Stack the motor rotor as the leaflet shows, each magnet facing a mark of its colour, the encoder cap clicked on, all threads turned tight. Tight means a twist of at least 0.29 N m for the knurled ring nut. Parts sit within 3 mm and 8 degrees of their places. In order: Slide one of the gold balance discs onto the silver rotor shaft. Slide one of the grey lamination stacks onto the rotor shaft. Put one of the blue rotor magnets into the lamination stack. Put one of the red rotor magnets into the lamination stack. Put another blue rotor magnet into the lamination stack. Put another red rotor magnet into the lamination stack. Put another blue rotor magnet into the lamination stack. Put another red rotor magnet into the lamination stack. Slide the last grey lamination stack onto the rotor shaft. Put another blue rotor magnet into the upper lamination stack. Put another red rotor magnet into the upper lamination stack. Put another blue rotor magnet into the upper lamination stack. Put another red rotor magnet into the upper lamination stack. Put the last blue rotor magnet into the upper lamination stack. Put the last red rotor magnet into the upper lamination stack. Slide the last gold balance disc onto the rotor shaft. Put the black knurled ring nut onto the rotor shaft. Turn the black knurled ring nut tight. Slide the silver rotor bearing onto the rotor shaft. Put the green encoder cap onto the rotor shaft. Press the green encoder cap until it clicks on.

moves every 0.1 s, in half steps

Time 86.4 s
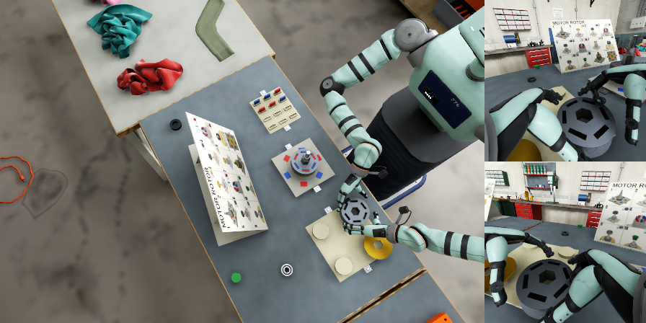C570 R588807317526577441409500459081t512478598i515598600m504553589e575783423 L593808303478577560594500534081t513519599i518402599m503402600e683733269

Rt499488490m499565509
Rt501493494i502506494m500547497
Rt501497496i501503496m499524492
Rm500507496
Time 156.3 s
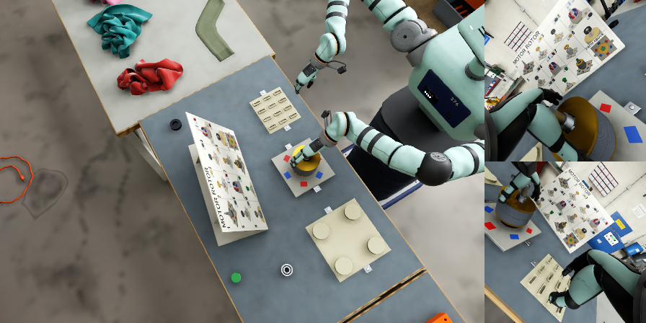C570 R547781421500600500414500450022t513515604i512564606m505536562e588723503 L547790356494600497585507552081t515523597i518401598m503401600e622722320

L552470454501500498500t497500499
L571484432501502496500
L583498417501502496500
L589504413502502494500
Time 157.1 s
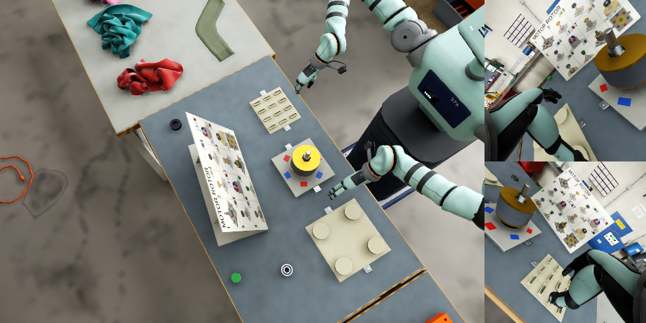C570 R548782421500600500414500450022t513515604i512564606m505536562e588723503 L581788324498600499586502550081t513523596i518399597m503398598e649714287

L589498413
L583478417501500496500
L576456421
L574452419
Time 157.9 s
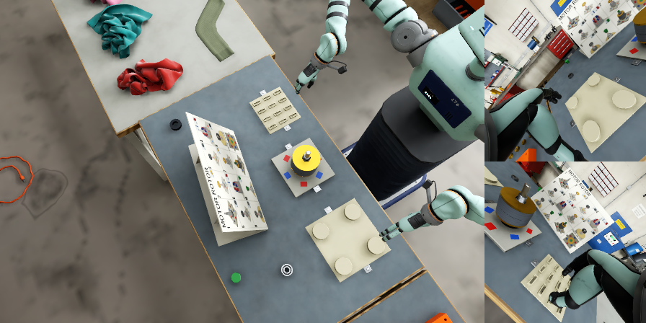C570 R548781421500600500414500450022t513515604i512564606m505536562e588723503 L615775289500600500587500550081t513523596i518399597m503398598e703713274

L550474446
L535480462
L523486475
L511492489
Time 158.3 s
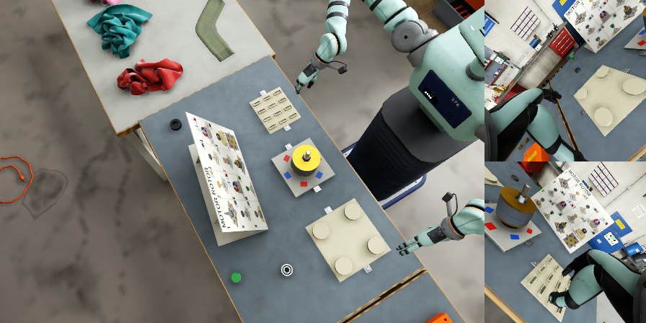C570 R548781421500600500414500450022t513515604i512564606m505536562e588724503 L623771279500600500587500550081t513523596i518399597m503398598e716715276

L505496497
hold
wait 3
L501496502
L499498502
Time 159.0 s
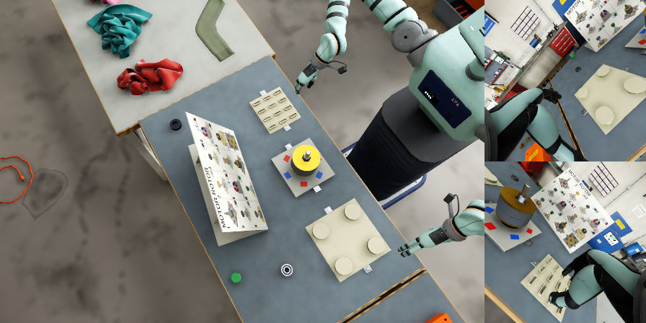C570 R548781421500600500414500450022t513515604i512564606m505536562e588724503 L623770279500600500587500550081t513523596i518399597m503398598e716715277

L499498502
hold
hold
R502502501 L502502501
R500518500e495520496 L502518501e495524495
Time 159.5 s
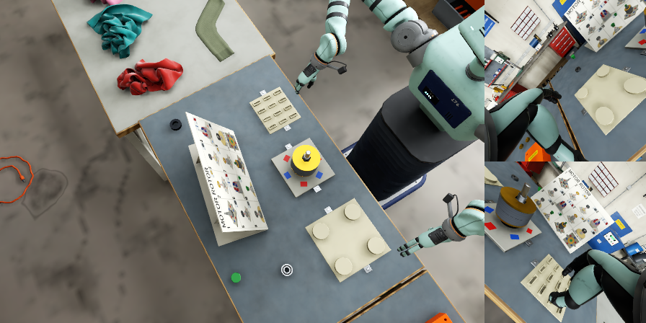C570 R548782421500600500414500450022t513515604i512564606m505536562e587724503 L623771279500600500587500550081t513523596i518399597m503398598e716715276

R500536500501502498500e493532496 L500536500e494548492
R500548500e493538494 L498548499501500498500e494558492
R498550499e497534495 L498550499e496558493
R502544501e500524494 L502544501e499556496
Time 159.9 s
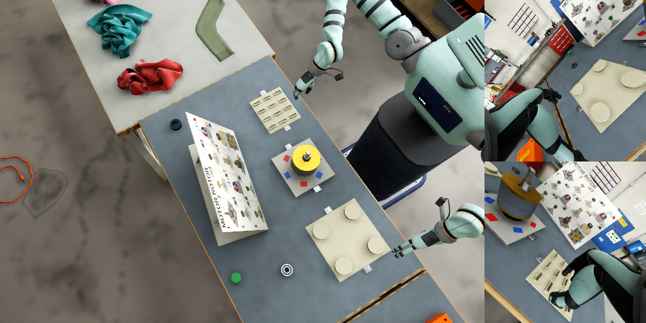C570 R547793420501600501413501451022t513515604i512564606m505536562e586731502 L622782279501600501587499550081t513523596i518399597m503398598e715727275

R503536503e505512491 L506536502e502550499
R505528504e510498486 L506528502e502542501
R505516504499500502500e517484482 L505516504499500502500e503534503
R504500501e514482487 L503500503e503514505
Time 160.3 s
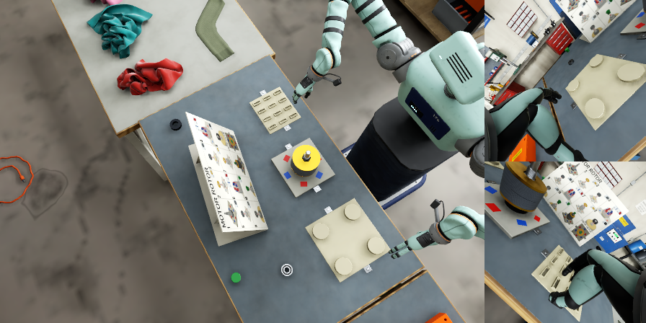C570 R547800421500600501413501451022t513515604i512564606m505536562e589730499 L623789279501600500587499550081t513523596i518399597m503398598e716736275

Re505492497
hold
L501496502
R501500502
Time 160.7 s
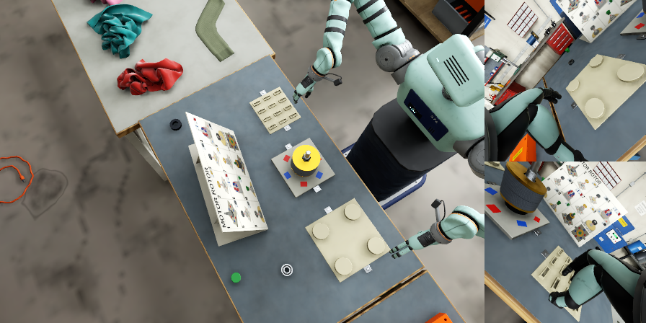C570 R548799420500600500413500451022t513515604i512564606m505536562e590729498 L623788279501600500587499550081t513523596i518399597m503398598e716736276

B501499500
B509495500
B521489500
B532482500
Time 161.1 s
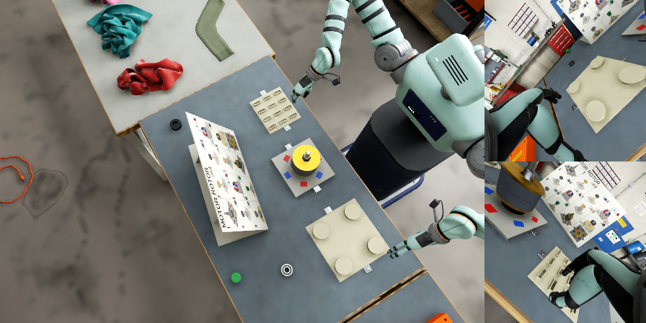C570 R544798420499600500413500451022t513515604i512564606m505536562e585729499 L620788279500600500587500550081t513523596i518399597m503398598e711736275

B541477500
B548473499
B551472499
B550472500
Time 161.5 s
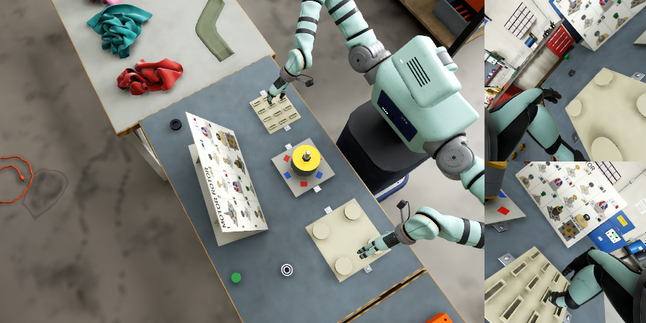C570 R519800420500600500413500451022t513515604i512564606m505536562e562729498 L594789279501600500587499550081t513523596i518399597m503398598e688736275

L506496502499500502500 B546475500
B538479499
B528484499
B516491500
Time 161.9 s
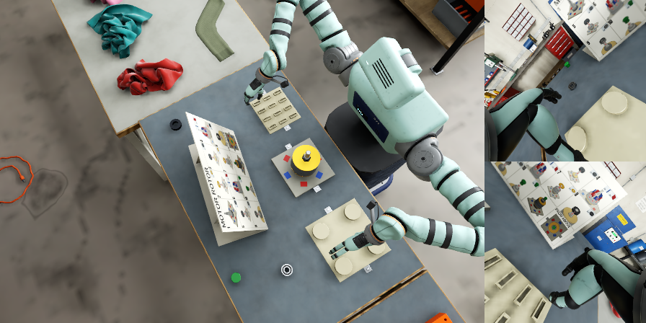C570 R499800420501600500413501451022t513515604i512564606m505536562e543728498 L574789279501600500587500550081t513523596i518399597m503398598e669736275

hold
hold
hold
hold
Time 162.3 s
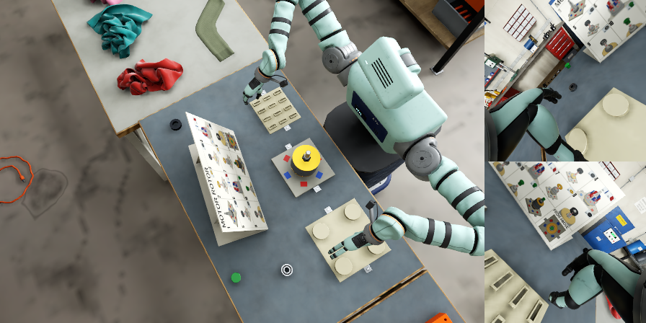C570 R500799420500600500413500451022t513515604i512564606m505536562e541728498 L575788279500600500587500550081t513523596i518399597m503398598e667735275

hold
hold
hold
hold
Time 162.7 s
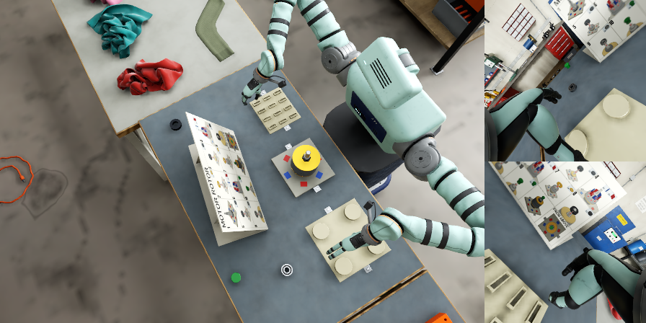C570 R498799420500600500413500451022t513515604i512564606m505536562e541729498 L573789279500600500587500550081t513523596i518399597m503398598e667736275

hold
hold
Rt500499501i500502500
Rt500489502i500513499m499502507
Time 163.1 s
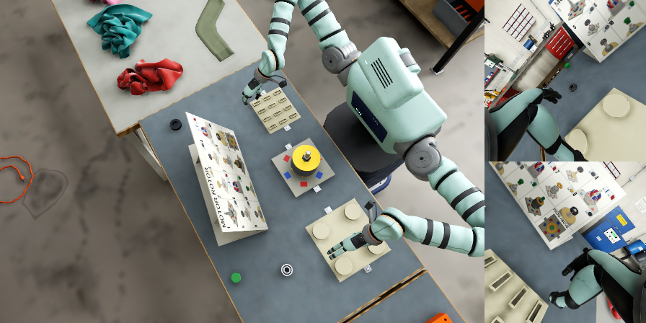C570 R499799420500600500413500451023t513515604i512564606m505536562e541729498 L574788279500600500587500550081t513523596i518399597m503398598e667736275

Rt500474498i502530494m498520528
Rt500462489i504537488m498552533
Rt499467485i505532485m499564520
Rt499478487i504519489m500555500
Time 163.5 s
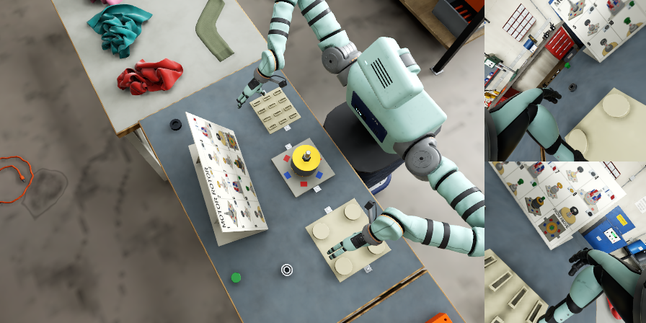C570 R499799420500600500413500451081t512479598i516602595m503581598e541729498 L574788279500600500587500550081t513523596i518399597m503398598e667736275

Rt501491492
Rt501496496m500512495
hold
R496494501t500504503i500495504m500495504
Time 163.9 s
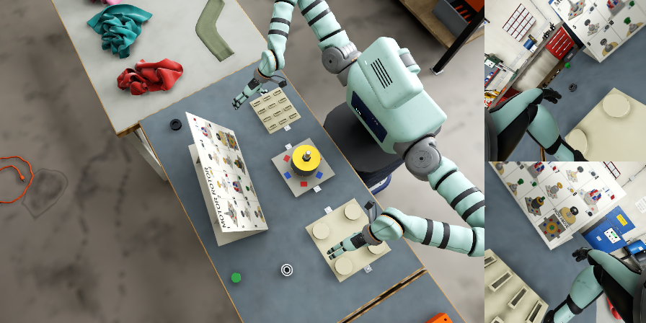C570 R499799420500600500413500451081t513469590i518610590m503610591e541729498 L574788279500600500587500550081t513523596i518399597m503398598e667736275

R482486497t500510508i500489509m500489509
R457486492t500511508i500488509m500488509
R421498486t500508506i500487509m500488508
R397508482t500505503i500486507m500487506
